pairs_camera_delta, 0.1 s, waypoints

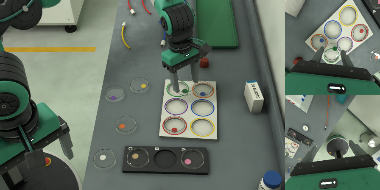R -180 132 670, 5 70 71, -75 50 -43, 110. L 128 -35 1154, 17 80 58, -84 42 -34, 59. Camera 1685, -6 -70 -71

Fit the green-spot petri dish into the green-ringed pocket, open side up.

R: position x=+1 y=+1 z=+0 rotation rx=+0.0 ry=+0.1 rz=-0.1 | L: position x=-13 y=-9 z=+15 rotation rx=+1.2 ry=-0.3 rz=+1.0 grip=-4
